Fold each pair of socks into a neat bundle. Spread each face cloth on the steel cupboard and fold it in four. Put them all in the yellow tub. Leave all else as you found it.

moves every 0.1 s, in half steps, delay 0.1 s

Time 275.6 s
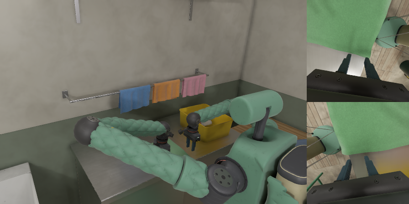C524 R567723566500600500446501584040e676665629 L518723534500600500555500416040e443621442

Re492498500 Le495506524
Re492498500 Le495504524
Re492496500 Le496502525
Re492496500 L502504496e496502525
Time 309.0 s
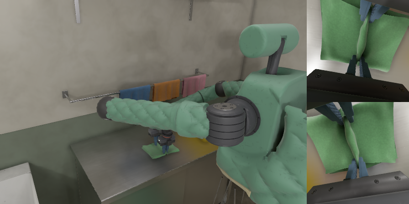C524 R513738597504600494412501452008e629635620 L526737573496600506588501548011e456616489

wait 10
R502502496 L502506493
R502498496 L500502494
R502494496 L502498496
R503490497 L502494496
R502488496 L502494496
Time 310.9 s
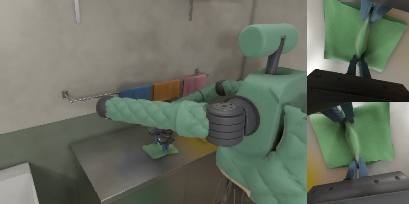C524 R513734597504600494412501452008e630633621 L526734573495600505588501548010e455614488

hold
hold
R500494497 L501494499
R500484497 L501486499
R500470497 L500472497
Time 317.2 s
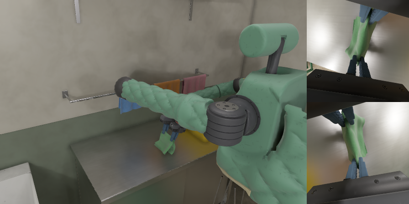C524 R526719603476595479417469455008e661630626 L539719581468594491583532545010e473599512

R524524511491500519500 L526528511491500519500
R526528511492500518500 L526526511491500517500
R525528509491500517500 L525528509491500517500
R524528511489500518500 L525528509492500518500
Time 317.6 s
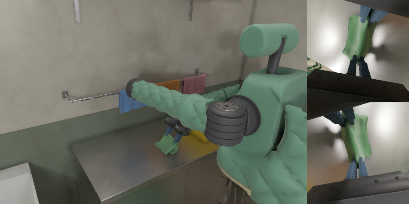C524 R532726607463588472422454458008e676637623 L545726584455588483578547542010e489605525

R524530508491500517500 L527528508492500518500
R524528508492500515500 L525528509492500515500
R524530508494500514500 L525530509494500514500
R522528509495502513500 L524528508494500511500e552562520
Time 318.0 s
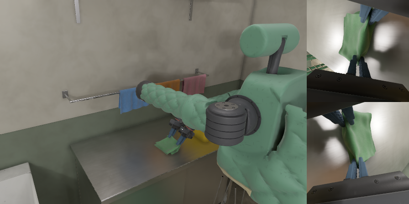C524 R537732610454582467428443461008e684642620 L550732587446581478572558539009e500612532

R515522505495502510500 L518522505495500510500e539568510
R508512500497500506500 L508514500e524562502
R503506497 Le514542501
R500502497 L502504496
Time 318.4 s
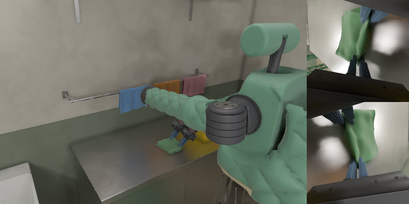C524 R540735611450579465430439462008e687644619 L553735588443579476569562538009e504618533

hold
L501502499499500501500
hold
hold
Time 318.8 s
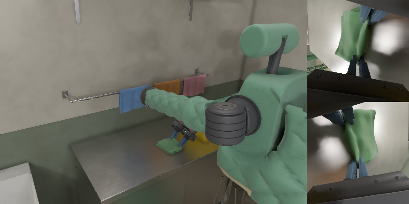C524 R540735611450579465430439462008e688645619 L553735588442578476569562537009e504619533

R500500497500500500506 L499500496500500500510
R499498496500500500520 L499498496500500500520
R499496496
L502498496
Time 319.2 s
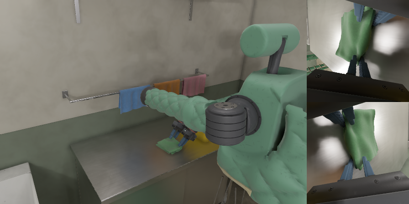C524 R540735611450579465430439463028e688645619 L552735588443578476569562537009e504619533

R500498497
R501498499 L503498497
R510494502 L511496503
R520488506501500499507e484504501 L521488508
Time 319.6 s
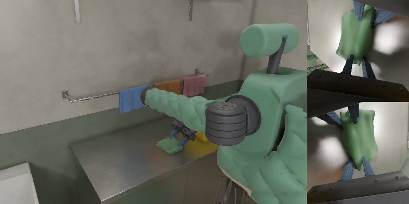C524 R540734611450579465430439463028e688644619 L553734588443578476569562537029e504619533

R526470511505500493500e486486508 L528472510503502494500
R526450511509500486517 L529454511509502486500
R518440505512500478500 L518442505512500478500
R508438500515500472508 L506436500515500472500
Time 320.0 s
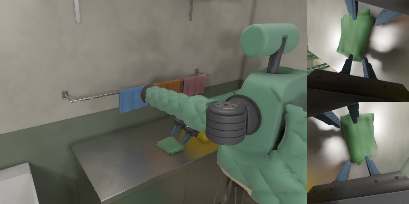C524 R545726614455583468427445460045e691638620 L558727591447583480573556539029e504616534

R497454494514498474500 L489440491518502470500e427482456
R493476493511498479506 L475450482521504470500e416482444
R490490490509500483500 L456458473521504473500e406486431
R489494491508500485506e434502512 L446464465519504477500
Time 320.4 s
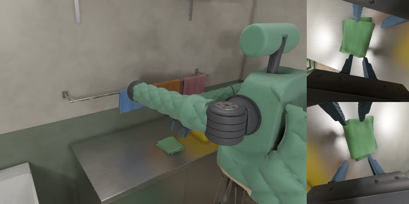C524 R545718613470593477419463456059e685630624 L553714588468595495584530544029e481606519

R488494490506500486500 L436470461516504479500
R489494491508500488505 L434474461516506479500
R489498488506500489500 L432478459516504479500
R486498488506500489506 L431476458515504481500
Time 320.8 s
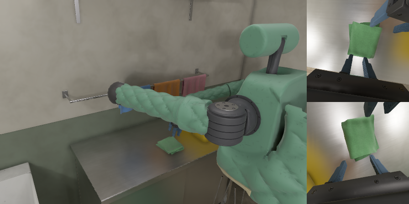C524 R543717612478596481416472454070e680628625 L541708581481598507589514544029e466603504

R488498490506500489500 L432476459515504481500e432508400
R489500488506500489504 L432472462518506484500e438504397
R491500487507500490500 L429468465520510492500e445502399
R489500485509500492504 L428468469521512499500e454500406
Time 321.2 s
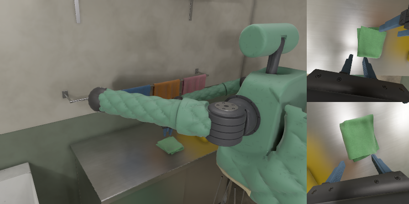C524 R540717610486598485414480453080e673627626 L526702573494598520591497541029e449602480

R492500486507500493500 L426470473522512504500e464492416
R495502483507500493504 L422470477522510504500
R496504481507500493500 L419472483522510504500
R494498481507500493504 L417470487522512504500
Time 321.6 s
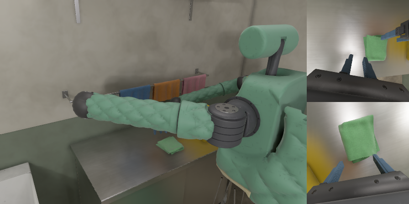C524 R538717607490599491413487452088e668627627 L510695568494593536594493532029e440599458

R495500480507500493500 L418474488522512504500e482502424
R497500479507500493504 L417472490522510504500e484498427
R499502479507500493500 L418470494522510504500e488498434
R499504479507500493505 L419472498522512504500e491504440
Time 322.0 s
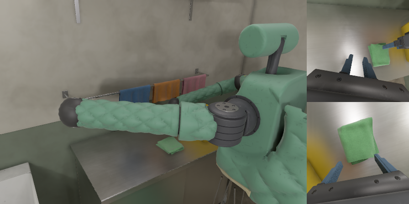C524 R537717604495600496413494452096e663625627 L492689566496586552597491523029e435597436

R496500481506500495500 L419470504525514504500e495506447
R498502483506500495500 L423472508528514504500e497506459
R498502483 L427472513531514504500
R501504483500500497504 L434474514531516504500
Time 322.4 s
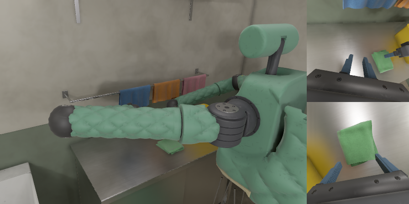C524 R536717600499600500412499452101e658625627 L474682568499574567599491511029e434597418

R502504485 L438476519531516504500
R501504486 L438476524532516506500
R501506486 L442478529532516506500
R502506487500500500505 L442480532531516504500
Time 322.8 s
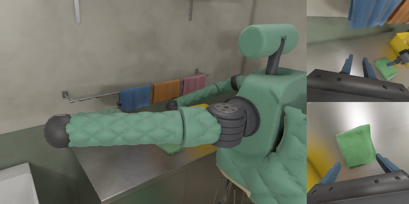C524 R536717597500600500412500452105e656626627 L459677572506557582600494497029e434600407

R502506487 L445480535531514504500
R500506489 L451482535528512504500
R502504490 L466488528521510502500
R502502493 L481490520515508502500
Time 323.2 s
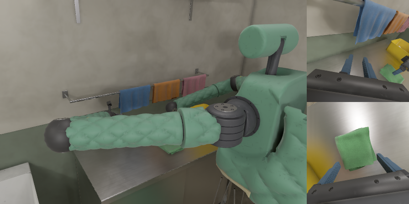C524 R535718594500600500412500452110e655627626 L447672579513539591599499486029e434604407

L497496508
hold
hold
hold
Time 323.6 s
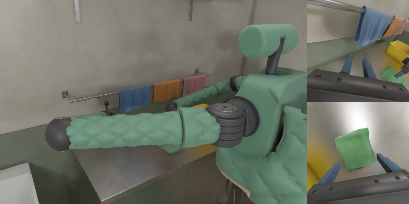C524 R535718594500600500412500452110e655627626 L445671581515534593599500484029e434603408

L506504500
R503502500
R504504502
R507504502
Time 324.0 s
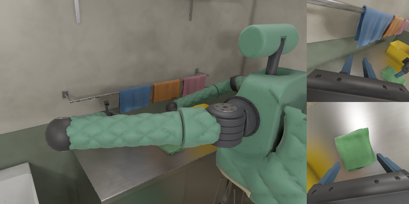C524 R535718594500600500412500452110e655627626 L444671581515534593599500484029e434604408

hold
R504500499
hold
hold
R503508500
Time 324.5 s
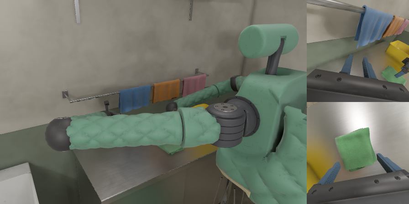C524 R536719594500600500412500452110e655627626 L445671581515534593599500484029e434604408

R504514499e470512495
R504526499
R504534499501500501496
R506542497
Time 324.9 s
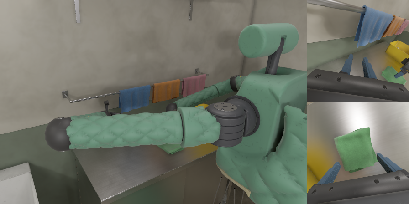C524 R536721594500600500412500452110e655627626 L444671581515534593599500484029e434603408

R507544499
R507544499500498500496
R507540499
R506528497
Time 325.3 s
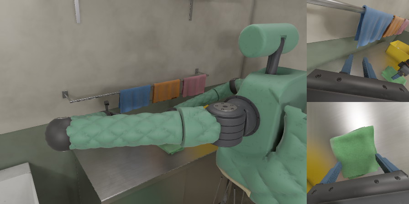C524 R536731594500600500413500451102e654633625 L445671581515534593599500484029e434604408

R506520497
hold
hold
hold
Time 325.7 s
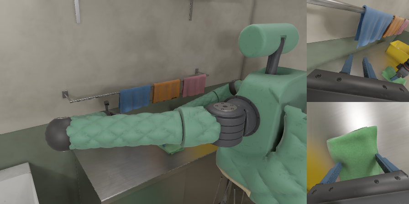C524 R537735594500600500413500451102e654634624 L444671581515534593599500484029e434604408

hold
R503502500
R503510500
R504516499
R504514499
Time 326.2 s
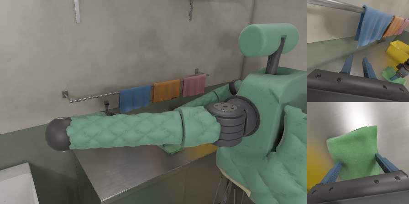C524 R537736594500600500413500451102e654635624 L445671581515534593599500484029e434604408

R504510499
hold
hold
hold
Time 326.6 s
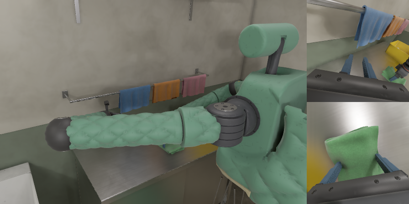C524 R537737594500600501413500451102e654635624 L445671581515534593599500484029e434604408

R501506499
hold
R503506497500500500496
hold
hold
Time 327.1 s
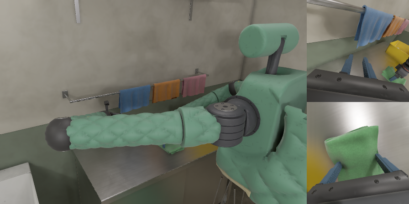C524 R537737594500600501413501451102e653635624 L445671581515534593599500484029e434604408

R503506497499500501496
hold
R503506497
R503506497499500501496
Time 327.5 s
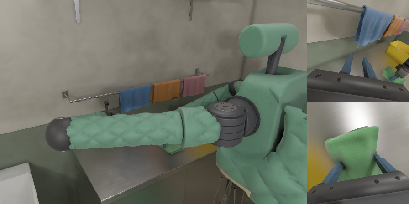C524 R537737594501600501413501451094e653636624 L445671581515534593599500484029e434604408

hold
R503506497500500503496
hold
R503508497499500501496
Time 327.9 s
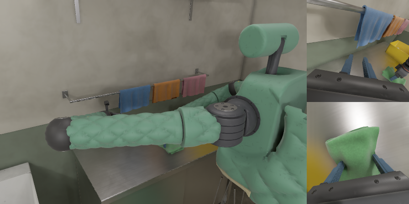C524 R537737594500600501413501451086e653636624 L445671581515534593599500484029e434604408

hold
R503506497499500501496
hold
R503506497499500501497
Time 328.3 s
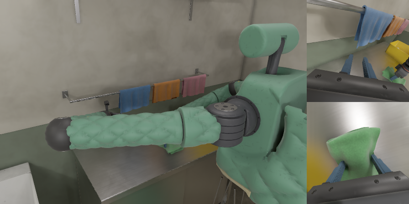C524 R537737594500600501413501451079e653636624 L445671581515534593599500484029e434604408

hold
R503506497499500501496
hold
R503506497499500501497
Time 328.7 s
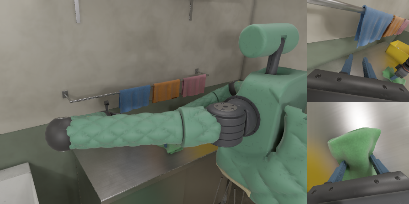C524 R537737594500600501413501451072e653636624 L445671581515534593599500484029e434604408

hold
R503508497500500503496
hold
R503506497499500501496
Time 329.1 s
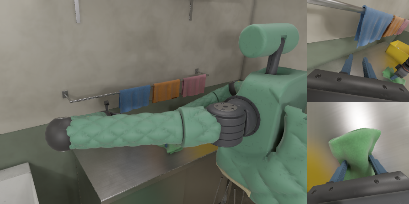C524 R537737594500600501413500452066e654636624 L445671581515534593599500484029e434604408

hold
R503506497499500501496
hold
R503508497500500500496
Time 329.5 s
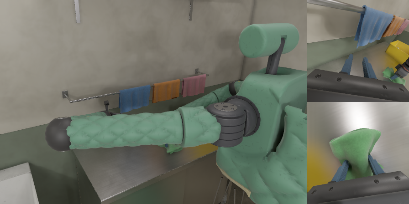C524 R537737594500600501413500452058e654636624 L445671581515534593599500484029e434604409

hold
R502506496499500501496
hold
R503506497499500501496
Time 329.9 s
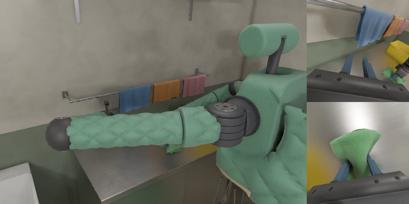C524 R537737594500600501412501452051e653636624 L445671581515534593599500484029e434604408

hold
R504508496500500500497
hold
R503506497499500501496
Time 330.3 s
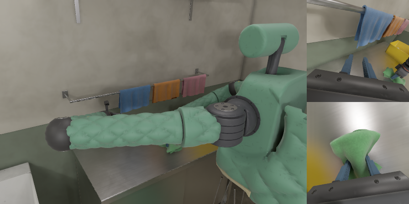C524 R537737594500600501412501452045e653636624 L445671581515534593599500484029e434604408

hold
R503508497499500501496
hold
R503506497500498500496
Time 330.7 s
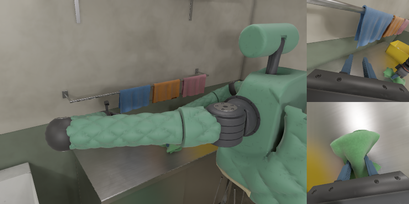C524 R537737594500600500412500452039e654636624 L445671581515534593599500484029e434604408

hold
R503508497500500500496
hold
R506506497499500501496
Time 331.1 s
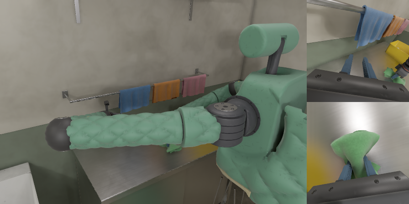C524 R537737594500600501413501452034e653636624 L444671581515534593599500484029e434604409

hold
R504508499500500500496
R503508497
R503508497500500500496
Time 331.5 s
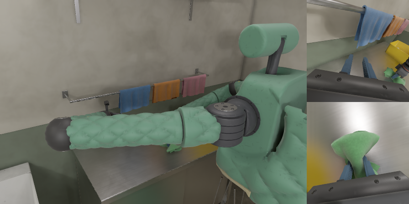C524 R537737594500600501413500451030e653636624 L445671581515534593599500484029e434604408

hold
R503506497
hold
R503508497499500501496
hold
R506506497500500500505
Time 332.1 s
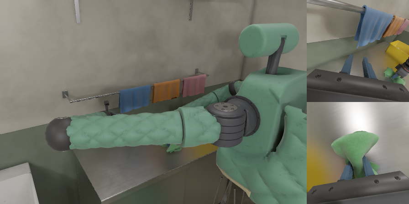C524 R537737594500600501413500452028e653636624 L445671581515534593599500484029e434604409

hold
R503508497500500500505
hold
R503506497499500501500
